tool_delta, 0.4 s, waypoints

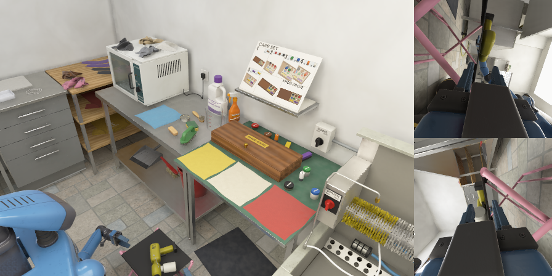R -127 1650 1026, -46 0 89, 0 100 0, 42. L -521 1643 1228, 90 0 -44, 0 -100 0, 42. Base. Camera 1949, 0 56 83, 100 0 0

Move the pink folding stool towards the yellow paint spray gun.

R500508506500500500500 L504492505500500500500 B500500500
